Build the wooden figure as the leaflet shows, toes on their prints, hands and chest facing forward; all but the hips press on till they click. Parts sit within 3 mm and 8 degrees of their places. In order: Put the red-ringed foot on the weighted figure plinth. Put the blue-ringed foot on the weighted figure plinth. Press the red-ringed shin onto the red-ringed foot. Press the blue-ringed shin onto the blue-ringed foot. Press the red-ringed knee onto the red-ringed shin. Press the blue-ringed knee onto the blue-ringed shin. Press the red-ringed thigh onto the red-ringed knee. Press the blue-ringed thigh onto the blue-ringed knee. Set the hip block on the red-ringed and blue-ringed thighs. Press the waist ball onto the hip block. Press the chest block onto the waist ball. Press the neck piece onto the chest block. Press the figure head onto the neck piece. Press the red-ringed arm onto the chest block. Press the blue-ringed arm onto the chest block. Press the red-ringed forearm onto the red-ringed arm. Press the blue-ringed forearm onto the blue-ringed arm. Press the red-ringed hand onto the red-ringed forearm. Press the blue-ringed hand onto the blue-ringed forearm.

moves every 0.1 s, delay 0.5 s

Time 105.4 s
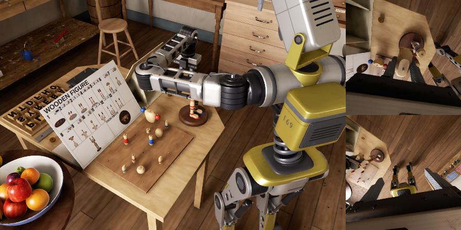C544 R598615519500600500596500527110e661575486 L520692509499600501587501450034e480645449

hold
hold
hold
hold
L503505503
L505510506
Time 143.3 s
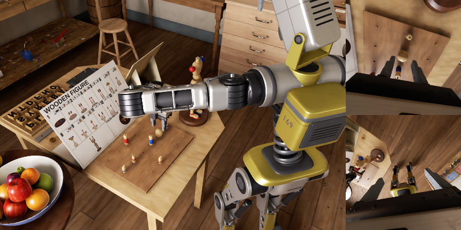C544 R598615519500600500596500527110e661575486 L485734470500600500585500447044e471643409

L500516502
L500518501
L500517500
L501514500
L500511500
L500506500
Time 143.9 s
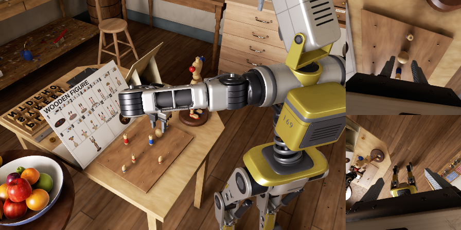C544 R598615519500600500596500527110e661575486 L485737470500600500585500447044e471644411

L500502500
hold
hold
hold
L500500500500500500460
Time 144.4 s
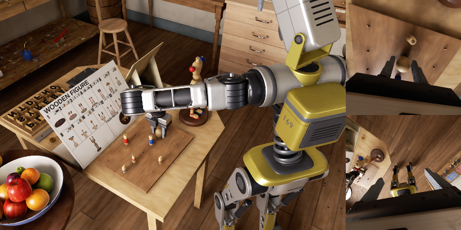C544 R598615519500600500596500527110e661575486 L485744471500600500585500447044e472646414

L500500500500500500460
L500500500500500500467
hold
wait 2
L500489500
L501476501
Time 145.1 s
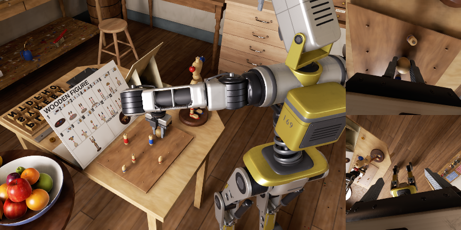C544 R598615519500600500596500527110e661575486 L485744471500600500585500447032e472646414

L503463504
L506454508
L509451511
L510451513
L510451514
L511452514
L512452514
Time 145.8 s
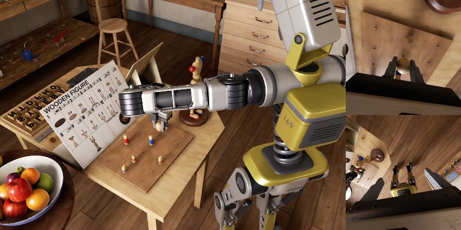C544 R598615519500600500596500527110e661575486 L487729473500600500585500447032e471642409

L512452515
Re499500500 L512452515e500490519
L513453516e501487522
L515454517
L518455517
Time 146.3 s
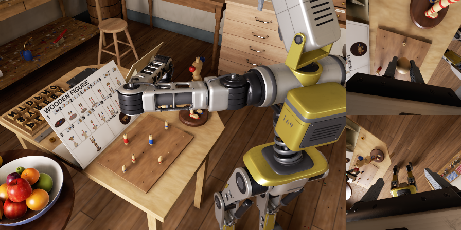C544 R598615519500600500596500527110e661575486 L492702480500600500585500447032e471639411

L521457518
L525460521
L529464522
L532468523
L536475524e517482538
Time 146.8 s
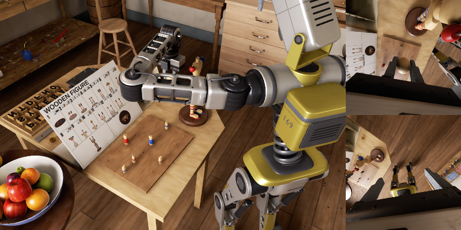C544 R598615519500600500596500527110e661575486 L500676489500600500585500447032e472633424

L538481524e520476534
L532488519e518479526
L523494513
L512498507
hold
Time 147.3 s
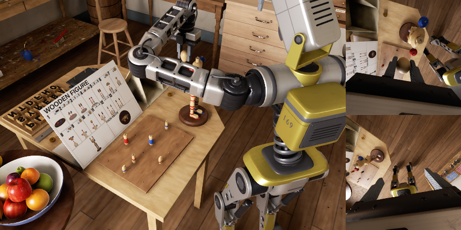C544 R598615519500600500596500527110e661574486 L517657501500600500585500447032e478624444

hold
hold
hold
hold
hold
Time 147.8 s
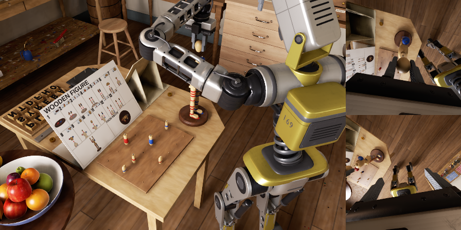C544 R598615519500600500596500527110e661574486 L527654507500600500585500448032e484618453

L499508499
L499516499
L499518500
L500514500
L500508499
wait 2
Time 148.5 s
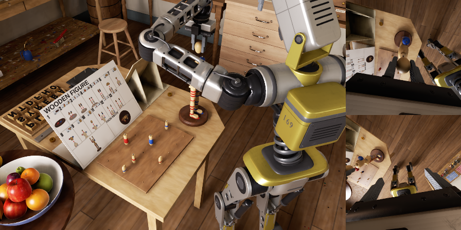C544 R598615519500600500596500527110e661574486 L527657507500600500585500447032e483620452

hold
L500506501
L500510500
L500512500
L499513500
L499512500
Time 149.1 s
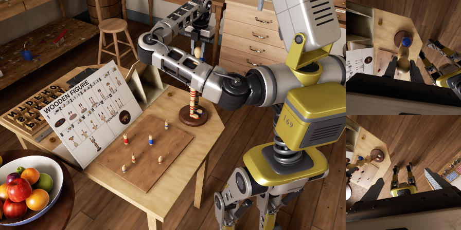C544 R598615519500600500596500527110e661574486 L527661507500600500585500448032e483621452

hold
hold
hold
L499508500
L499504500
